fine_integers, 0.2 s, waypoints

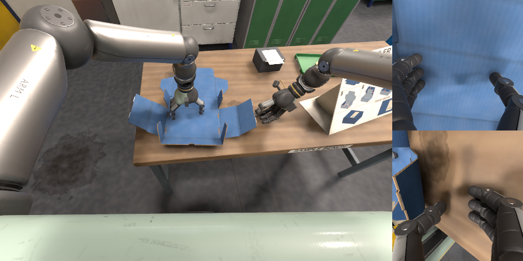R 559 -277 29, -12 61 -79, 17 -77 -62, 33, tips 0 -26 145, 23 25 147, 0 24 146, -23 24 146. L 588 33 19, 1 0 -100, 6 -100 0, 103, tips 0 60 144, 23 -61 146, 0 -61 146, -23 -61 145. Base. Head -1 58. Camera 119 -1 611, 53 -1 -85, -1 -100 0
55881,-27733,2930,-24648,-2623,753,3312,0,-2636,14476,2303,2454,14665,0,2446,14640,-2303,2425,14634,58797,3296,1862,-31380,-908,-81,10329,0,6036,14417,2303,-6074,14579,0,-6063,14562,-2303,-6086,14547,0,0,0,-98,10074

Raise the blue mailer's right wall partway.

55954,-27799,2395,-24631,-2581,795,3911,0,-2614,14465,2303,2881,14738,0,3046,14840,-2303,3088,14824,58625,3331,486,-31369,-1036,53,8788,0,5727,14518,2303,-5631,14681,0,-5706,14659,-2303,-5654,14646,-18,19,-8,-93,10074
